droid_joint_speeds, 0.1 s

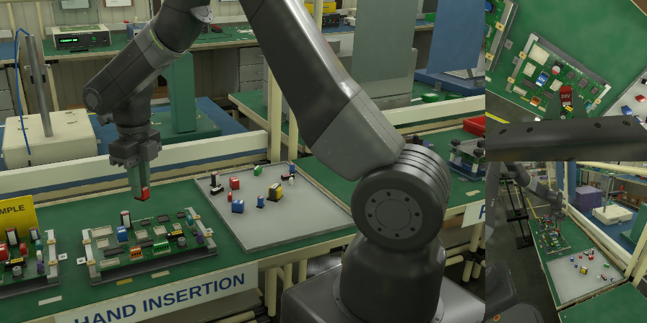R joints -29 47 80 0 53 0, 563 207 124, 0 0 -100, 48 -88 0, 19. Torso joints 497. Camera -296 487 588, 77 -48 -42, -53 -85 -1

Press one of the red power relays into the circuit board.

[-0.22, 0.13, -0.08, 0.00, -0.04, 1.00, 1.00, 0.000]
